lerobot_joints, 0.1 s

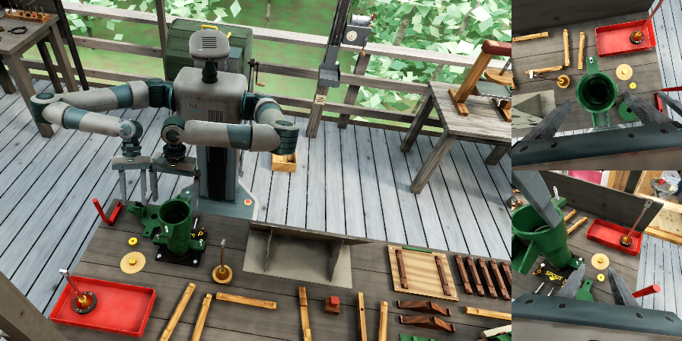R joints 105 48 -93 136 -118 77 77, 589 -160 205, 65 17 -74, 26 -97 0, 55. L joints 114 17 -89 94 -81 93 -102, 619 12 290, 26 0 -97, 0 -100 0, 128. Torso joints 608. Base. Camera 1307 310 1206, -69 -4 -72, -14 99 8
{"right_j1.pos": 104.7, "right_j2.pos": 48.3, "right_j3.pos": -92.8, "right_j4.pos": 136.0, "right_j5.pos": -118.3, "right_j6.pos": 77.3, "right_j7.pos": 77.5, "right_grip.pos": 43, "left_j1.pos": 114.3, "left_j2.pos": 17.0, "left_j3.pos": -89.5, "left_j4.pos": 94.4, "left_j5.pos": -81.1, "left_j6.pos": 92.6, "left_j7.pos": -102.3, "left_grip.pos": 100, "t1.pos": 607.7, "forward.pos": 0.0, "left.pos": 0.0, "turn_left.pos": 0.0}

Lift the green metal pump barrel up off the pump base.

{"right_j1.pos": 104.7, "right_j2.pos": 48.3, "right_j3.pos": -92.8, "right_j4.pos": 135.9, "right_j5.pos": -118.3, "right_j6.pos": 77.3, "right_j7.pos": 77.5, "right_grip.pos": 43, "left_j1.pos": 113.9, "left_j2.pos": 16.9, "left_j3.pos": -89.7, "left_j4.pos": 94.3, "left_j5.pos": -81.5, "left_j6.pos": 92.3, "left_j7.pos": -102.4, "left_grip.pos": 100, "t1.pos": 607.7, "forward.pos": -0.1, "left.pos": 0.1, "turn_left.pos": 0.0}
